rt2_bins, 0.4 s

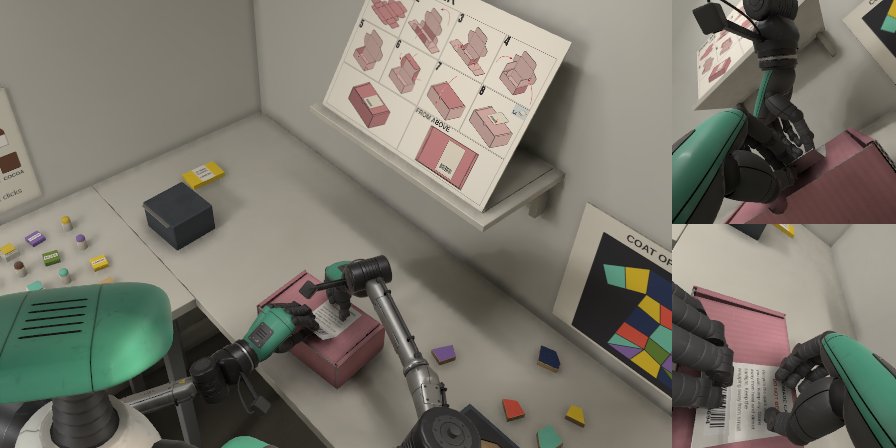R 607 -76 886, 0 1 -100, 73 69 1, 30, tips 15 24 124, 21 69 125, 4 69 125, -13 70 122, -28 72 109. L 532 -51 889, 76 -30 -58, -54 22 -81, 0, tips 16 -43 123, 21 -53 125, 5 -53 124, -12 -51 121, -28 -52 109. Base. Camera -251 -463 1972, 67 31 -68, 42 -91 0

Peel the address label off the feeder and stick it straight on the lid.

0 128 128 123 128 128 128 202 128 135 127 128 124 127 128 126 128 128 128 128 128 128 128 128 128 128 128 128 128 255 128 128 128 128 128 128 127 128 129 128 129 128 128 128 128 128 128 128
